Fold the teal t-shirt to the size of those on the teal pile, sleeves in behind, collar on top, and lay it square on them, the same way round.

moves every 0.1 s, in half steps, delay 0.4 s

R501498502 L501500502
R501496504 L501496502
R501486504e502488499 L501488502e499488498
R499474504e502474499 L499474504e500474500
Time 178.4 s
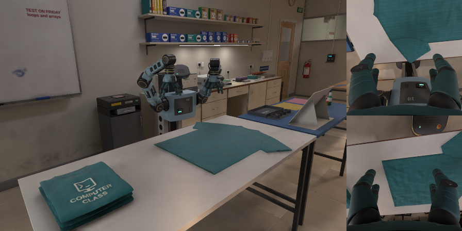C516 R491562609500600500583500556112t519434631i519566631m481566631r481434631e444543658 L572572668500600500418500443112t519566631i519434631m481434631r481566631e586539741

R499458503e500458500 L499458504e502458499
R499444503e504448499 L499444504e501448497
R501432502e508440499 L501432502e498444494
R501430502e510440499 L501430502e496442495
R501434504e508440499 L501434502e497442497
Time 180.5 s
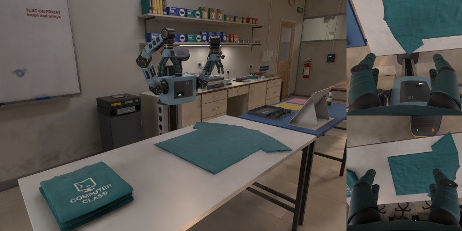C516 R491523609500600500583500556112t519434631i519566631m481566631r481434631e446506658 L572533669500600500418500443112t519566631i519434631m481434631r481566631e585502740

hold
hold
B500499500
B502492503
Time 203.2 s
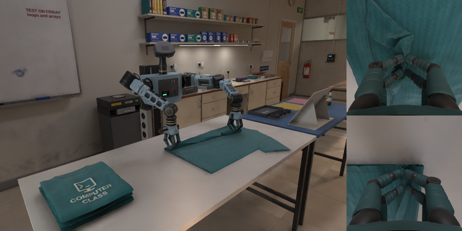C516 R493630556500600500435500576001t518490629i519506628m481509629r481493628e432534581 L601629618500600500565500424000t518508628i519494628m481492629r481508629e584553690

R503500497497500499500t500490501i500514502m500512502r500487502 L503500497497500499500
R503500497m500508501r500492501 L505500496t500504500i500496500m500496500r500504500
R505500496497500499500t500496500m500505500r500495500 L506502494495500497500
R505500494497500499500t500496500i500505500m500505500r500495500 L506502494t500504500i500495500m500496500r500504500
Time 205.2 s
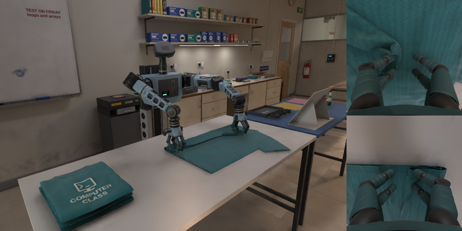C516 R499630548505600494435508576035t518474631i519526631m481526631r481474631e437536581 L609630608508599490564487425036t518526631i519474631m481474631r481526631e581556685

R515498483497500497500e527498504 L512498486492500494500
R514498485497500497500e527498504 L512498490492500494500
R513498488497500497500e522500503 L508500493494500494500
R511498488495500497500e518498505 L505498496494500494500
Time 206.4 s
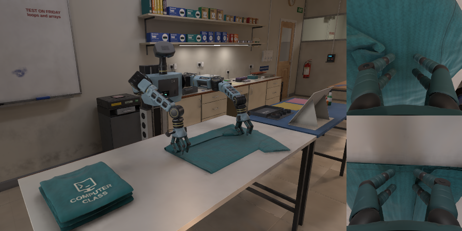C516 R506629540509599489436514575035t518474631i519526631m481526631r481474631e445535582 L614629602516597481563475426036t518526631i519474631m481474631r481526631e579557683

R508438493497500499500e493486504 L494440502497500497500
R506434494 L496436501
R506432494 L496434501497500497500
R506434494499500498500 L494438500
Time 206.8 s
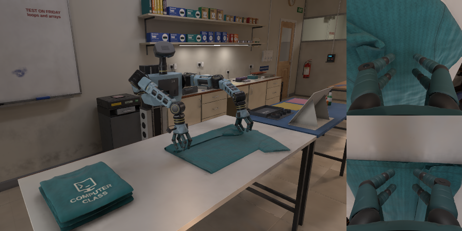C516 R508622538510599488436515575035t518474631i519526631m481526631r481474631e445533583 L614622602518596479562473427036t518526631i519474631m481474631r481526631e581553685

R503452497 L496454501497500499500
hold
L499488503
hold
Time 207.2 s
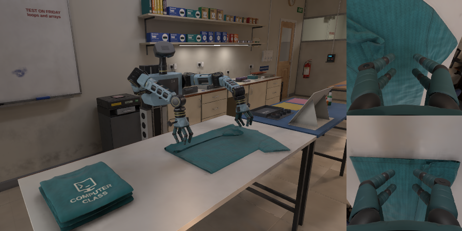C516 R509612537510599487436516575035t518474631i519526631m481526631r481474631e444530583 L613612602520596478562470427036t518526631i519474631m481474631r481526631e582548687

hold
R499498503
L497500505
L490508516
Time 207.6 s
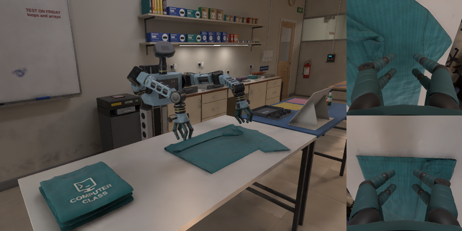C516 R510608536511599487436517575035t518474631i519526631m481526631r481474631e443528584 L613608602520595477562470428036t518526631i519474631m481474631r481526631e582546688

L484518528497500499500e515492527
L480524538
L480528542497500499500
L479528540
L480530538497500499500
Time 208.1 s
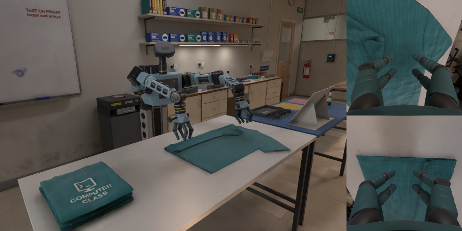C516 R510608536511599487436517575035t518474631i519526631m481526631r481474631e443528584 L612608602520595477562470428036t518526631i519474631m481474631r481526631e582546688

L481530533
L482528531
L486528528
L486528523497500499500
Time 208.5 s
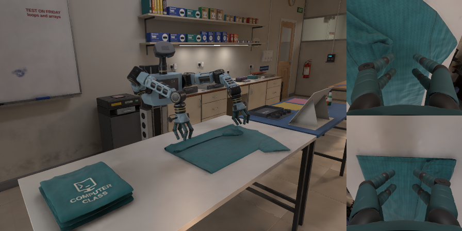C516 R510608536511599487436517575035t518474631i519526631m481526631r481474631e443529584 L610612607521595476562468428036t518526631i519474631m481474631r481526631e586544695

L490528520
L490530516
L492532513
L493534511
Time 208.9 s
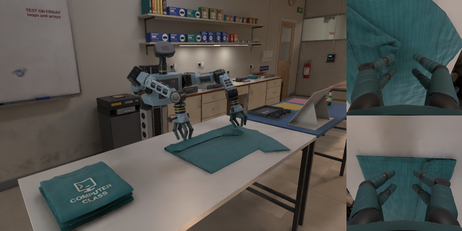C516 R510608536511599487436517575035t518474631i519526631m481526631r481474631e443529584 L607617612522594475561467428036t518526631i519474631m481474631r481526631e588544700

L494534508
L495534506
L495528504
L497522503
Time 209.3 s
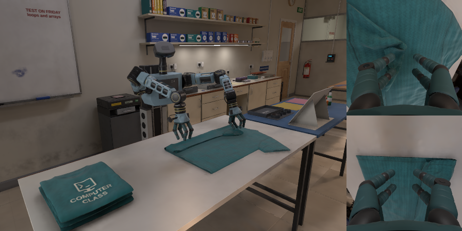C516 R510608536511599487436517575035t518474631i519526631m481526631r481474631e443529584 L606622615522594474561466429036t518526631i519474631m481474631r481526631e589546702

L500512500497502499500
L505506496497500497500
L510502491494500495500
L514500485494500495500
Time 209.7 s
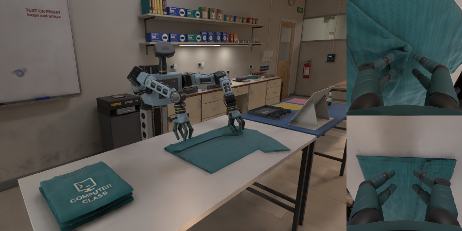C516 R510608536511599487436517575035t518474631i519526631m481526631r481474631e443529584 L605627615522594474561466429036t518526631i519474631m481474631r481526631e589548701

L519498479494500495500
L521498474494500495500
L524498471494500495500
L526498469494500495500
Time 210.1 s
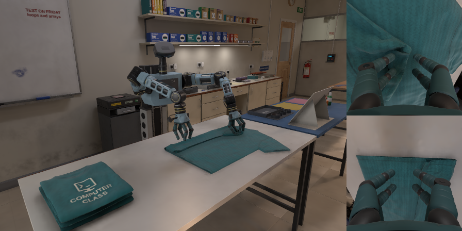C516 R510608536511599487436517575035t518474631i519526631m481526631r481474631e443529584 L606629614523593472561464429036t518526631i519474631m481474631r481526631e589549701

L526496469494500495500
L524496471494500495500
L523498474494500495500
L523498474494500495500
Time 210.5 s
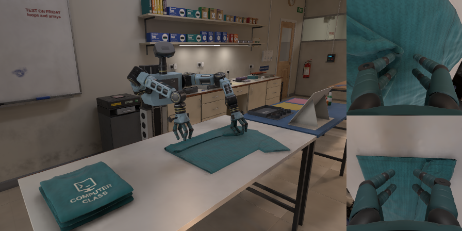C516 R510608536511599487436517575035t518474631i519526631m481526631r481474631e443529584 L610629610525592470560461430036t518526631i519474631m481474631r481526631e588550698

L523498474494500494500
L524498471
L524498471494500494500
L524498471
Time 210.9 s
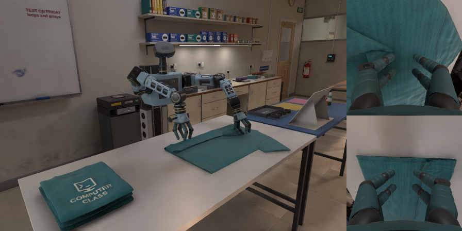C516 R510608536511599487436517575035t518474631i519526631m481526631r481474631e443529584 L614628605527591468559458431036t518526631i519474631m481474631r481526631e586552695

L525498473494500495500
L523498474494500495500
L522498476494500494500
L517500482
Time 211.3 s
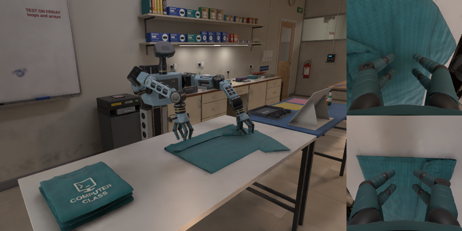C516 R510608536511599487436517575035t518474631i519526631m481526631r481474631e443529584 L618628600529589465558454432036t518526631i519474631m481474631r481526631e584554691

L512498486494500495500
L508496491494500495500
L503492497497500499500
L498486501503500503500
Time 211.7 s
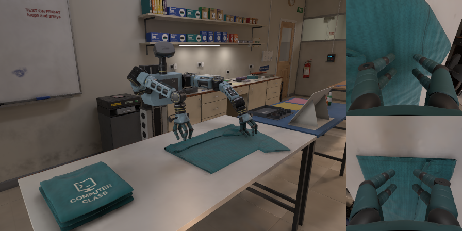C516 R510608536511599487436517575035t518474631i519526631m481526631r481474631e443528584 L621628596531588463557452433036t518526631i519474631m481474631r481526631e582557687

L494476506508500506500
L490466509511500509500
L485454513511500509500
L482444516511500509500
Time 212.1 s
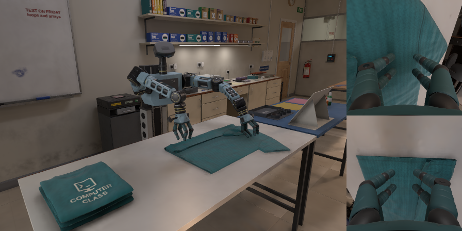C516 R510608536511599487436517575035t518474631i519526631m481526631r481474631e443528584 L623628594533586461556449434036t518526631i519474631m481474631r481526631e580558685

L478438522511500509500
L476438524509500510500
L479454521
hold
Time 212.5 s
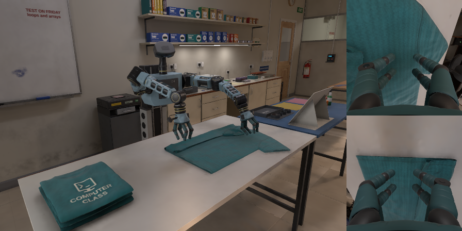C516 R510608536511599487436517575035t518474631i519526631m481526631r481474631e443529584 L622624595529589466558455432036t518526631i519474631m481474631r481526631e580556684

L494488506503500501500
hold
hold
hold
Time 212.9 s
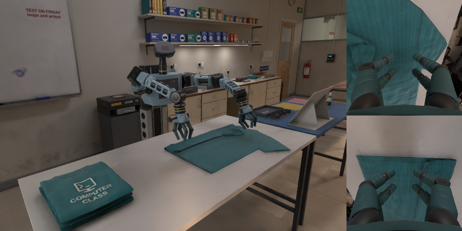C516 R510608536511599487436517575035t518474631i519526631m481526631r481474631e443529584 L619614598525592470560461430036t518526631i519474631m481474631r481526631e582551686

hold
hold
R497498505 B501500500
R496498508 B503500499
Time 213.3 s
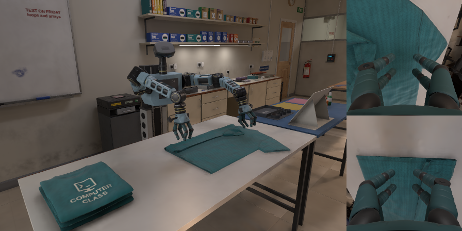C516 R510608536511599487436517575035t518474631i519526631m481526631r481474631e443529584 L618614598525593471560462429036t518526631i519474631m481474631r481526631e582550687

R495498510 B504500499
R495500510 B505500499
R493498513 B506500499
R493498517 B507500498
R492498519498498501500 B508500498
R490498520 B509500498
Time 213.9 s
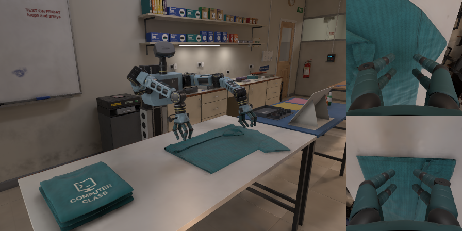C516 R509608536511599487436517575035t518474631i519526631m481526631r481474631e443528583 L619614598525593471560462429036t518526631i519474631m481474631r481526631e582550686

R488498523 B510500498
R489498525500498500500 B510501497
R488498527 B511501497
R486498530 B512500497
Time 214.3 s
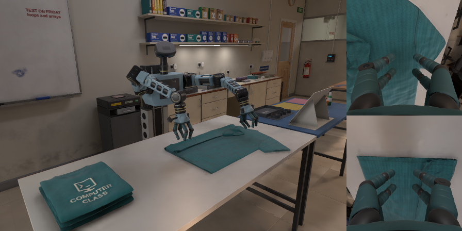C516 R510608536511599487436517575035t518474631i519526631m481526631r481474631e443527582 L620614594524593471559462429036t518526631i519474631m481474631r481526631e584550683

R484500530 B513500497
R484500530500498500500 B514500496
R483500533 B515500496
R484498535 B515500496
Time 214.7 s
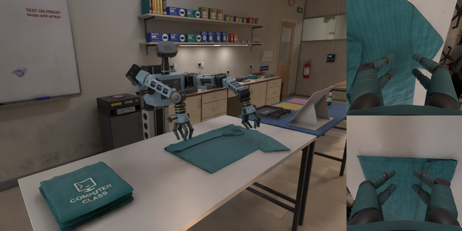C516 R510608535511598486436517575035t518474631i519526631m481526631r481474631e442525580 L622614590524593471559462429036t518526631i519474631m481474631r481526631e587550679

R482498535502498499500 B515501496
R482498537 B516501496
R481498540 B517500496
R483500539501498502500 B517500496
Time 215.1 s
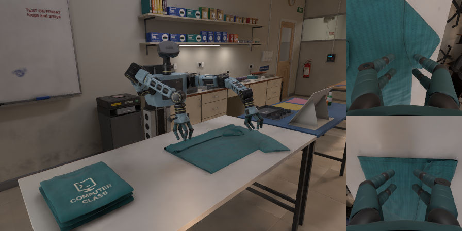C516 R510608535511598486436518575035t518474631i519526631m481526631r481474631e441523576 L625614584524593471558462428036t518526631i519474631m481474631r481526631e590550673

R480500538501496502500 B517500496
R481498540 B518500496
R480498542 B518500495
R480498542500498500500e475496506 B518501495
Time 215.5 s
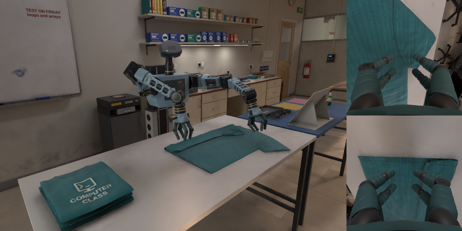C516 R510608535511598487437518575035t518474631i519526631m481526631r481474631e441521573 L628614578524593470557462427036t518526631i519474631m481474631r481526631e594550667

R480498542 B518501495
R480498542500498500500 B518500496
R481498540 B518500496
R479500540500496500500 B517500496
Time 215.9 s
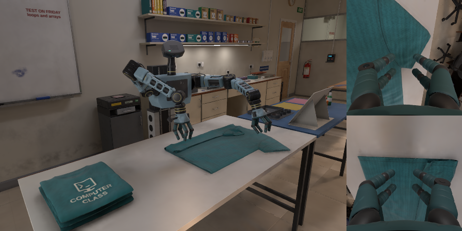C516 R510608535511599487436517575035t518474631i519526631m481526631r481474631e441519569 L631614570523593470556462427036t518526631i519474631m481474631r481526631e599550660

R481498540 B517500495
R482498541 B517500496
R481498540 B517501496
R483500539502498499500 B516501496
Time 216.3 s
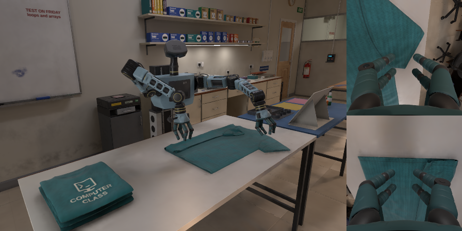C516 R510608535511598486437517575035t518474631i519526631m481526631r481474631e439518566 L635614562523593470555462426036t518526631i519474631m481474631r481526631e603550652

R482500537 B516500496
R482498537500498500500 B516500496
R482498535501498502500 B515500496
R484500535501498502500 B514500496
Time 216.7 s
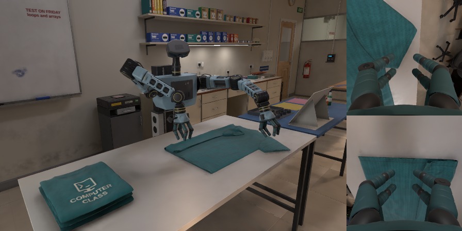C516 R510608535511598486437518575035t518474631i519526631m481526631r481474631e439517563 L638614555523593469554462425036t518526631i519474631m481474631r481526631e607550645

R485498532 B513500497
R485498532500498500500 B513500497
R486498530500498500500 B512501497
R488500527 B511501497
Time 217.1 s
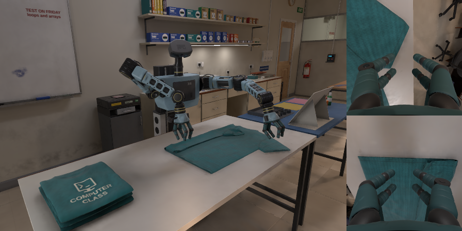C516 R509608535511598487437518575035t518474631i519526631m481526631r481474631e438516560 L640614547522593469554462425036t518526631i519474631m481474631r481526631e611550639

R489500525500498500500 B510500497
R489498525 B509500498
R488500521 B509500498
R492498519 B508500498
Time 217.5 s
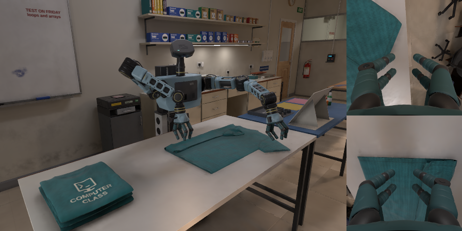C516 R509608535511598487437517575035t518474631i519526631m481526631r481474631e438515558 L642614542522593469553462424036t518526631i519474631m481474631r481526631e614550633

R493498517500498500500 B506500498
R494500514 B505500499
R494498514 B504500499
R495498510 B503500499
